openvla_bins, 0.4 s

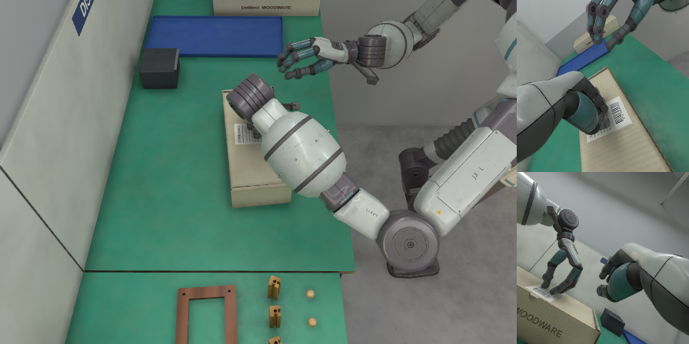R 87 -278 1211, -85 45 28, -48 -40 -78, 17, tips 22 51 153, 29 88 155, 6 88 155. L -5 -120 1193, 1 60 80, 11 79 -60, 12, tips 21 -42 153, 30 -74 155, 6 -74 154. Base. Camera 1790, 0 -59 -80

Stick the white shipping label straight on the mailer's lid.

128 128 128 128 128 128 36 128 128 128 128 128 128 128 128 128 140 120 119 128 128 128 27 128 128 128 128 128 128 128 128 128 128 128 128
